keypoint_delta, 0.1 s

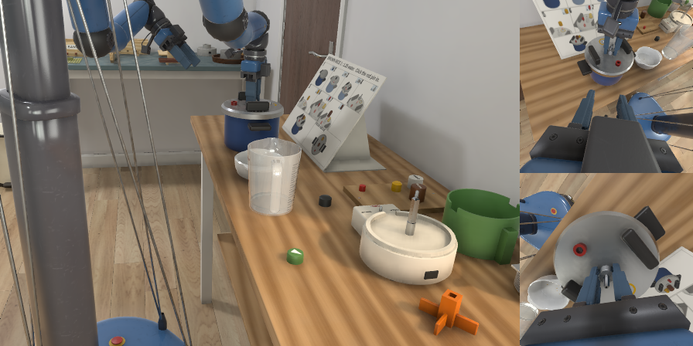R -4 342 1440, 0 100 0, 35 0 94, 25. L -202 251 1521, 69 67 -28, -38 1 -93, 42. Base. Camera 488, 2 37 93, 100 -5 0

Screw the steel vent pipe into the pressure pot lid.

R500500500503500527498500474 L500500500 B500500500
